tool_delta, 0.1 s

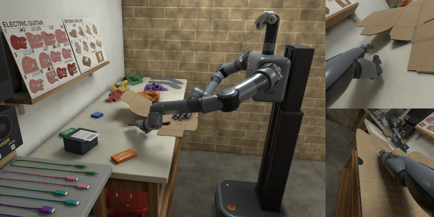R 161 662 1454, -16 97 -20, -62 -26 -74, 30, tips 58 103 74, 33 143 96, 6 155 99, -22 144 96. L -102 634 1188, -16 96 24, 53 29 -80, 50, tips 35 -81 92, 33 -143 96, 6 -153 102, -22 -145 97. Base. Camera 1465, 1 37 93, 100 -2 0

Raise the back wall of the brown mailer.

R499495519497495499499t500500500i500500500m500498502r500499501 L503495509506499500499t500500499i500499499m500501501r500498497 B500500500
